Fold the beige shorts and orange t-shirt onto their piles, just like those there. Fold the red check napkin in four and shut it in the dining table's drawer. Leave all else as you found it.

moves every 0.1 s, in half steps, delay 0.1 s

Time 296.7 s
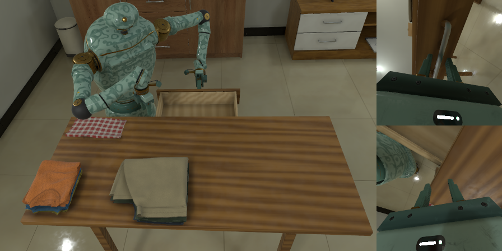C545 R424762532500600500563500422033e363720495 L491794605494526404502597526034e501721699

R501498504500514500500 L518428525506502501500
R503496505500518500500 L523408508508500499500
R505496509500520500500 L523404498511500498500
R506496511498524498500 L515422486509502497500
R510498514498532498500 L503446472509502497500
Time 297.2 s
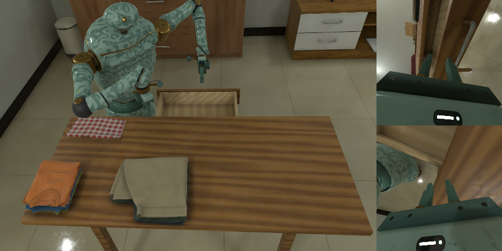C545 R425761534500600500548500412030e364718495 L497771609494534406503594534034e487704712

R511498518498536498500 L493466448507502497500
R513498520498536498500 L486478427507502497500
R511498518500530498500 L484486426505502497500
R508500514500522498500 L484492438503502496500
R506498513498518498500e511500504 L485494445502502498500
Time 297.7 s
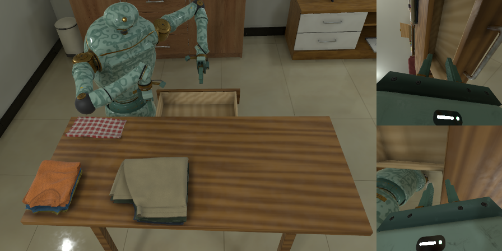C545 R428761538501600499522499402030e368714496 L494766593494539408505592539034e493709708

R506498511498518498500e511498504 L487494447504500499500
R508500512500518498500 L487494443505500497500
R508500512500520498500 L488492441503500494500e545504437
R508498514498520498500e508498499 L484494440503500496500e541516438
R509498516498524498500e517486507 L481494434505500497500e538532433
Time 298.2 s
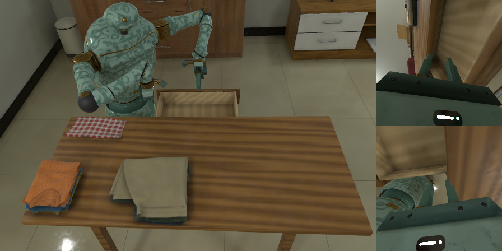C545 R430761541503600497504497400030e372712497 L491765577494542410508590542034e503717696

R511496518498532498500e519478509 L473492418505502497500e541544414
R511500516500532498500 L472494424511506494500e538528411
R511500516500526498500 L475492443520512489500e532498418
R511498516500522498500 L473494455528518489500
R511498516501520496500 L473496457531520487500
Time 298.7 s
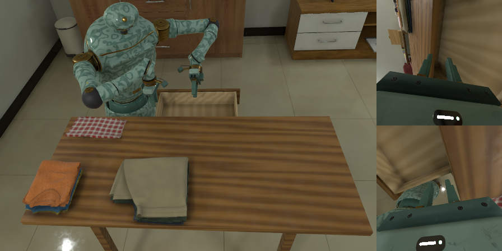C545 R433761546504600496476497403030e378708499 L484763558490556418518582554034e515722670

R510500514501520496500 L473496459531520485500
R510498514500520498500 L472496461531520485500
R512498514498518498500 L472496463529520487500
R510498514498518498500 L472496465529518487500
R510498512500520498500 L471494467531518487500
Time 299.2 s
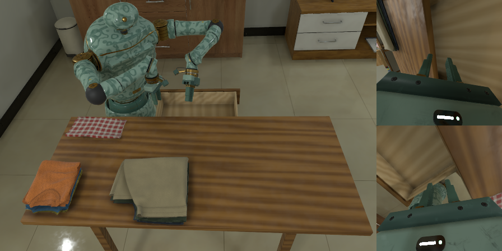C545 R436761550505600494460497409030e381705501 L477763548485577438537563568034e517714649

R510498512501520496500 L471494469531520487500e479450407
R510498512501520496500 L470496473529520487500
R508498512500520498500 L470494475529518487500
R509498510500520498500 L471496479531518487500
R509498510500520498500 L470496483529520487500
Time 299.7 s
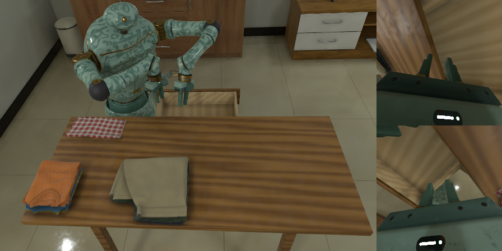C545 R439761552506600494442498418030e385702504 L469761539486593465556536575034e511702624

R509500510500520498500 L469494489529520487500
R509500510501520496500e509498506 L471494493529518487500
R507498505499518496500e509500506 L472496497526516488500
R507498505498514498500 L474496500524516490500
R505498505500512498500 L479496503520512491500
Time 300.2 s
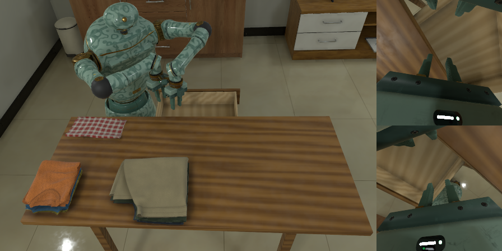C545 R441761554507599492428499430030e388701506 L461761537493600493571509570034e499694605

R504498503500510498500 L485498504514508492500
L491498503507506495500
hold
L500498502500500500500
hold
hold
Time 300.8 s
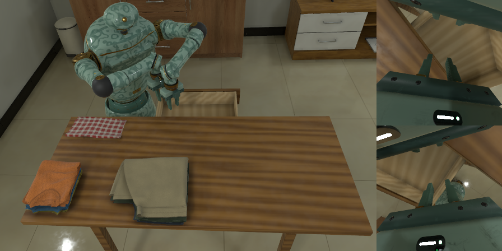C545 R442761555507599492425500434030e389700506 L458760537498600503576500565034e492691599

B500500497
B500500488
B500500477
B500500466
B500500455
B500500446
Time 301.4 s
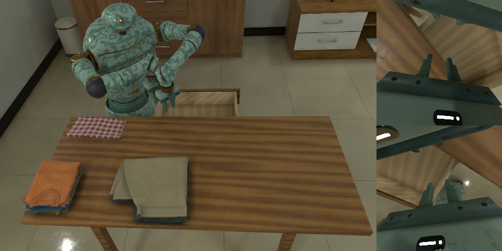C545 R435761549506599491419500441030e375700505 L449760530498600503581500559034e488691586

B500500438
B500500431
B500500427
B500500425
B500500423
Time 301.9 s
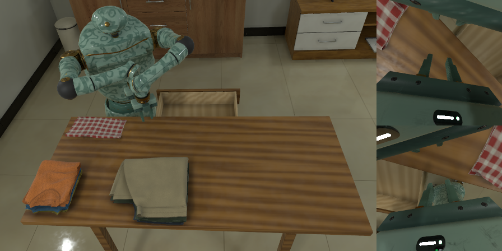C545 R410761535504599490407500463030e339700508 L419760513499600503593500537034e469691557

B500500423
B500500425
B500500429
B500500436
B500500443
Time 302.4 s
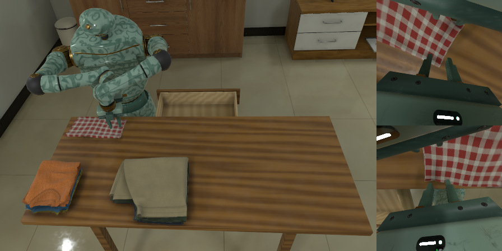C545 R379761528501599489400500490030e305700521 L382760504500600504600500509034e443691533

B500500451
B500500460
B500500471
B500500482
hold
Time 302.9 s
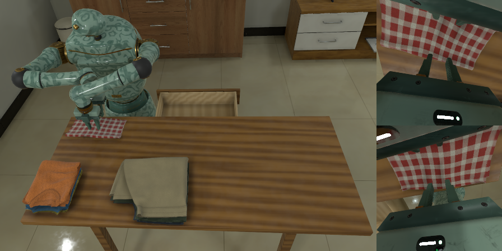C545 R362761528500599489400500505030e290700530 L362760504500600504600500494034e429691524

hold
R502500500500500500504 L500500500 B500500500
R502506498498502500500 L498506498502502500500
R503516494494504499500 L497516495504504501500
R503526492490508500500 L499526494506506499500
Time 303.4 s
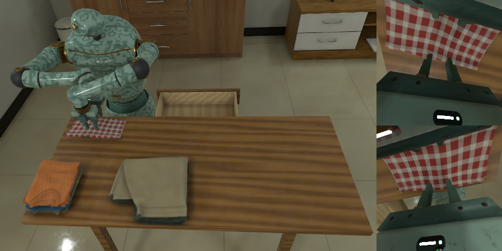C545 R361762527500599488400500508034e289701531 L360761504500600505600500492034e427693523

R504532490488508500500 L499532494506508499500
R503532494492506501500 L498532498504506501500
R500526498496504499500 L498528500502504500500
R500520500 L500520500
R500514502498500500500 L500514502
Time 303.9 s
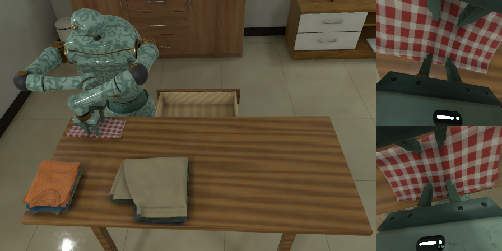C545 R362770526499598482401501513034e291704530 L359769502501600509599500487034e425698522

R500506502
hold
hold
R500502502500500500493 L500504502500500500493
hold
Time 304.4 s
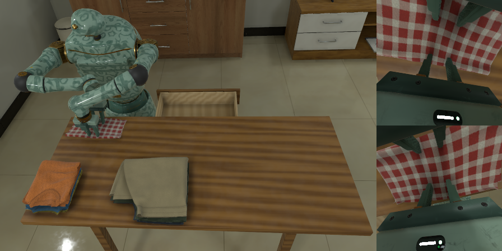C545 R362771526499598481401501513034e291705530 L359770502501600508599500487034e425698522

R500504500 L500502500502500500493
R500504500500500500493
L500504502500500500493
R500502500500500500493
L500502502500500500495
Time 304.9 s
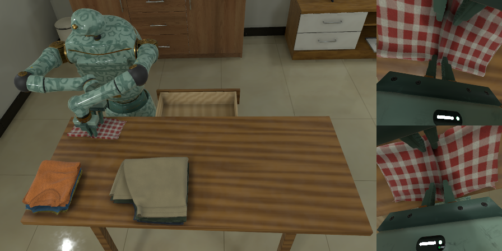C545 R362771526498598481401501513013e291705530 L359770502501600508599500487013e425698522

R500504500500500500495
L502502500500500502497
R500502500500500500497
L502502500500500500497
hold
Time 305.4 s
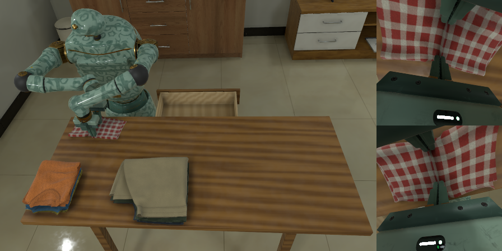C545 R362771526498598481401501513002e291705530 L359770502500600508599501487002e425699522

hold
R500494502 L500494500
R500484502 L500484500
R502470502 L500472500
R502464502 L500464502
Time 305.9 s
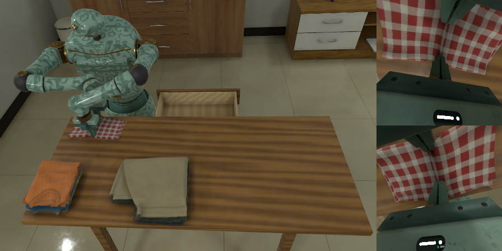C545 R362769526498598481401501513002e291702530 L359768502501600508599501487002e425697522

R502470502 L500470502
R500482500 L500482500
R500492500e496504499
Re496506499
hold
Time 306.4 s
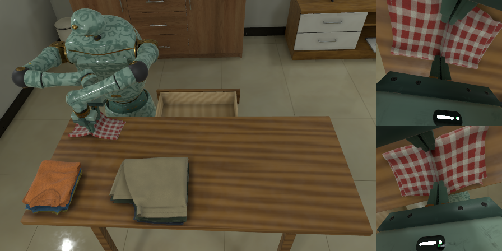C545 R362764526498598480401501513002e291700531 L359763502500600508599501487002e425694523

L502498502
hold
hold
R500508502 L500508500
R500518502 L500516500
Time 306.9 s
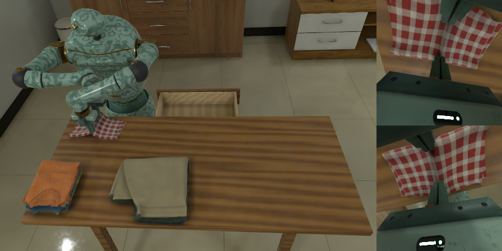C545 R362764526498598481401501513002e291700531 L359763502500600508599501487002e426694523

R500528500 L500526502
R500532502 L500532502
R500526502 L500526502
R500514502 L500516500500500500500
R500508502
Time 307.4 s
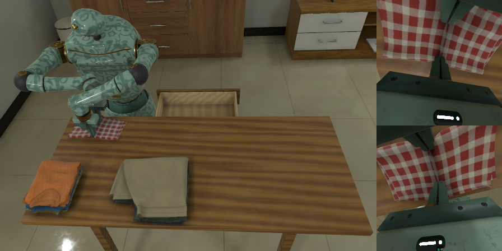C545 R362771526498598480401501513002e291705530 L359769502500600508599501487002e425697522

hold
hold
R500502500502500500516 L500506500500500500516
hold
hold
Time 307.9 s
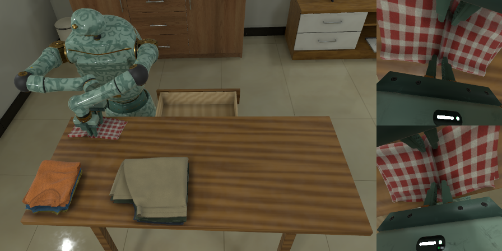C545 R362771526498598481401501513017e291705530 L359770502500600508599501487018e425698522

hold
hold
hold
R500502500500500500518 L502502500500500500518
hold
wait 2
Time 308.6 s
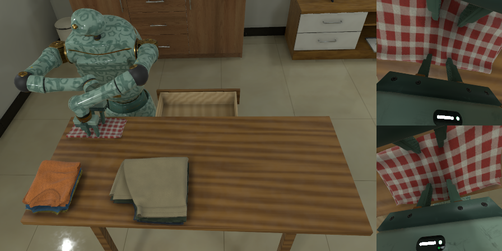C545 R362771526498598481401501513035e291705530 L359770502501600508599501487035e425699522

hold
hold
R500494500 L500494500
R500490500 L500490500
R500490502 L500490502
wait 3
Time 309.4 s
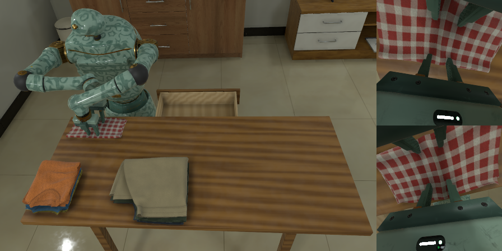C545 R362770526498598481401501513036e291704530 L359769502501600509599501487036e425698522

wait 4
R500496500498500500536 L498496502500500500536
R500494500 L498494502
L500494500
hold
hold
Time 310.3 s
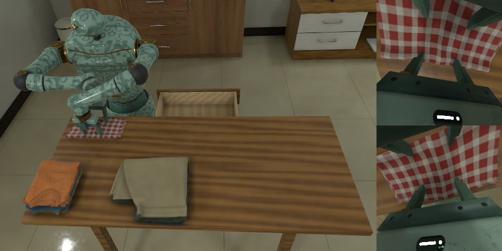C545 R362769526499598481401501513072e291703530 L359768502500600509599501487072e425697522

R500498502
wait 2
R500502500 L500502502
R500506500 L500506502
R502512502 L500512502
R502514502 L502514502
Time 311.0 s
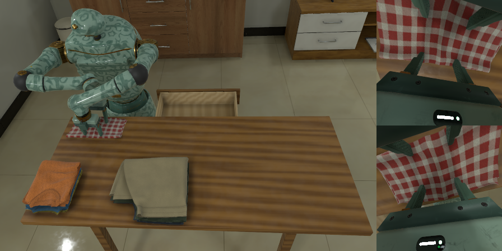C545 R362770526499598480401501513072e291704530 L359769502501600509599501487072e425698522

R500510502 L502510500
R500508500 L500508500
R500508500
hold
hold
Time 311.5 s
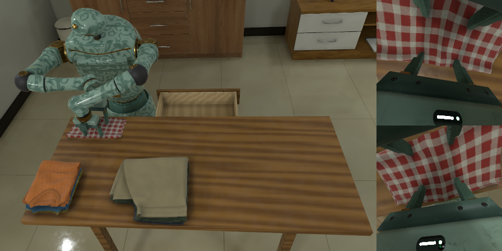C545 R362771526498598480401500513072e292705530 L359770503501600508599500487072e424699522

R500508500500500498492 L502508500502500500492
hold
R500508500500500498492 L500508500500500502492
R500508500500500498492
R500508500500500498492 L500508502502500500492
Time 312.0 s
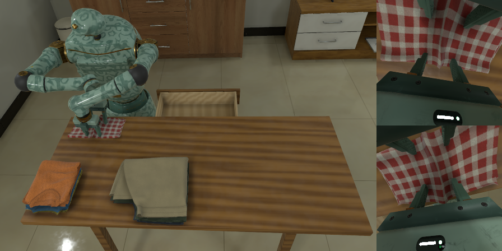C545 R362771526498598480401500513056e292705530 L359770502501600508599500487056e425699522

R500508500500500498492
hold
hold
R500508500500500498497
hold
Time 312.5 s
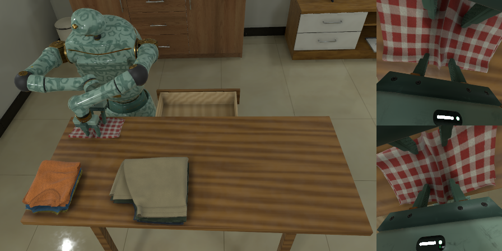C545 R362771526498598481401501513046e292705530 L359770502501600508599500487048e425699522

hold
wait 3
R500508500500500498492 L500508500502500500492
hold
R500508500500500498492 L500508502500500502492
hold
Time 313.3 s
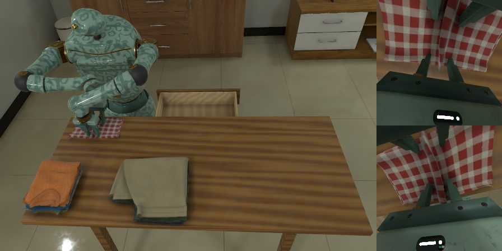C545 R362771526498598481401501513030e291705530 L359770502501600508599500487033e424699522

R500508500500500500492 L502508502502500500492
hold
R502508500500500498492 L500508500502500500492
hold
R500508500500500500494 L502508500502500500492
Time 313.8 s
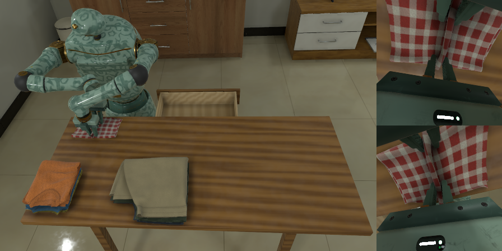C545 R362771526499598481401501513015e291705530 L359770502501600508599501487017e425699522

hold
R500508500500500500497 L500508502500500500496
hold
R500508500502500498497
hold
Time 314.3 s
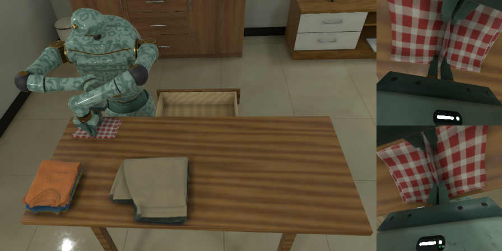C545 R362771526499598480401501513003e292705530 L359770502500600508599501487008e425699522

R500508500500500500500 L502508500502500500497
hold
L502508502502500500497
hold
L502508500
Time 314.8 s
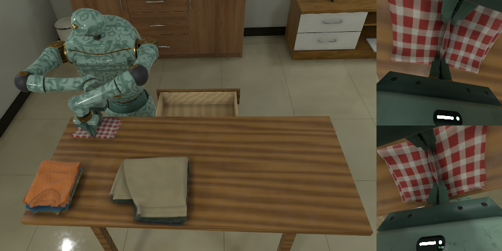C545 R362771526499598481401501513003e291705530 L359770503500600508599501487003e425699522

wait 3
R500494500e498502500 L502494500
R500476500 L502478500
R500456500 L500456500
R500442502 L500442502
R500438502 L500438500
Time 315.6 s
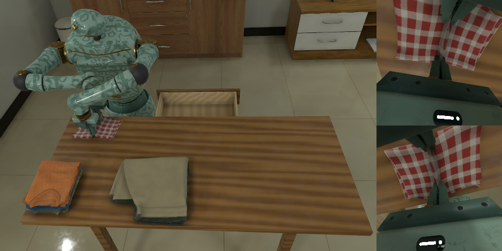C545 R362767526499598481401501513002e291702530 L359766502500600509599501487002e426696522

R500438500 L500440498
R501440496 L499440496
R501440496e498468510 L499442494
R499446496 L499448492
R501454496 L499454494
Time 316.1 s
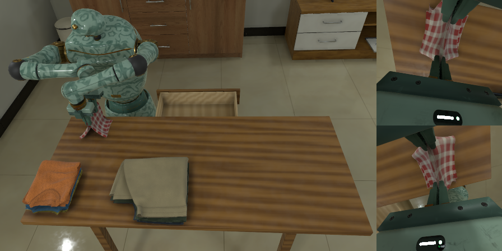C545 R362750525498598481401501513002e290690533 L359749502500600509599501487002e425687525

R501466496 L501464496
R500476498 L501476496
R500488500 L499488496
R500496500
L500500500
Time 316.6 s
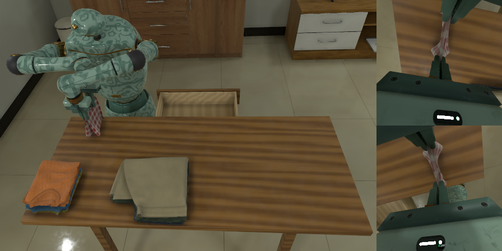C545 R362741523498598481401501513002e290685535 L359740500500600509599501487002e424682527

L502500500498500500500
hold
hold
hold
hold
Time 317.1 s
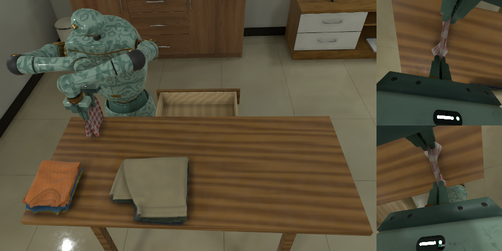C545 R362741523498598481401501513002e290685535 L359740500500600509599501487002e424682527

hold
hold
hold
hold
hold
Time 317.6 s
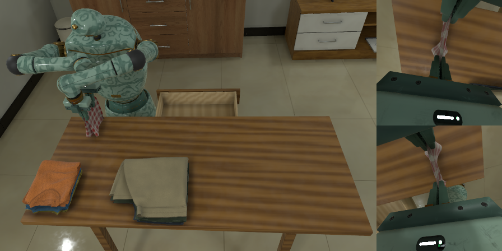C545 R362742523498598481401501513002e290685535 L359740500500600509599501487002e424682527

hold
hold
hold
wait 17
B500500504
B500500514
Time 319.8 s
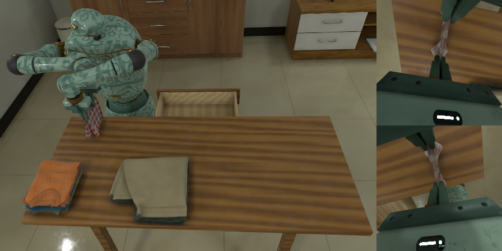C545 R362742523498598481401501513002e291685535 L359741500500600509599501487002e425682527

B500500525
L502498500500500500500 B500500535
B500500545
B500500555
B500500562
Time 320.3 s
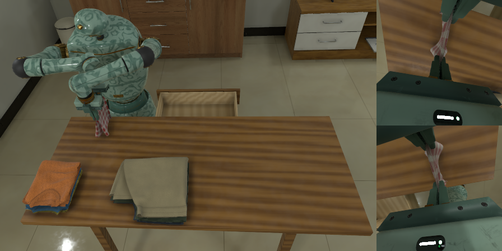C545 R374742523500598481400501502002e302685527 L374740500500600509600501498002e436682534

B500500569
B500500573
B500500576
B500500577
B500500577
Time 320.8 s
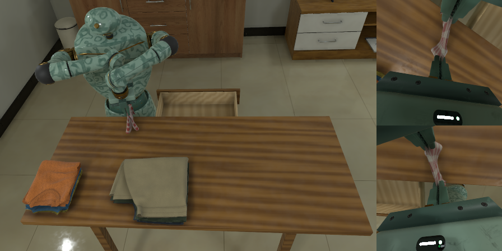C545 R405742529505598481403501476002e334685514 L411740506497600508597501524002e461682555

B500500575
B500500572
B500500566
B500500559
B500500551
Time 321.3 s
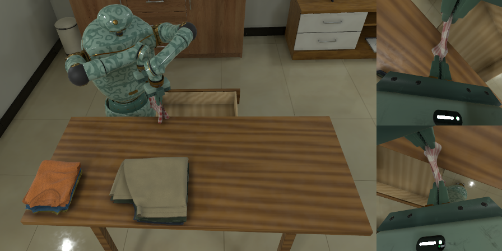C545 R434742543510598483413501450002e370685509 L446740523495600507587501550003e481682584

B500500541
R498498502 B500500531
B500500520
hold
hold
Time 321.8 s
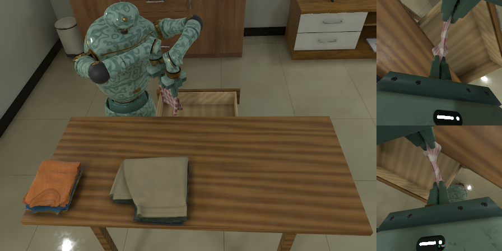C545 R447742553512598485421501439002e388685510 L462740535494600506579501562003e488682600

hold
hold
hold
R502500498500494500500 L506500503500494500500
R505504495500486500500 L515504505500486500500
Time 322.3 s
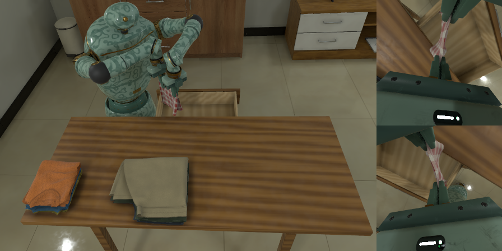C545 R447742553513598485421501438002e389685510 L462740535494600506578501562003e488682600

R509508493500478500500 L524508504498478502500
R512510492498472502500 L526510504498474502500
R512512490498472502500 L528512505500472500500
R512516490500472502500 L527516507500470500500
R512520488498472502500 L526518504498470502500
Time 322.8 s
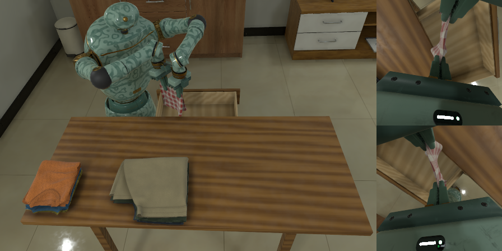C545 R450744551515598488438500422002e389693508 L469743536492600504562502578003e493685604

R513522486496472501500 L524522504496472501500
R511524484496472501500 L522526504496472499500
R511528484498472502500e502550490 L522528504496472499500
R509534483498472500500 L520530503498472502500
R509536483496472499500 L515534505498470502500
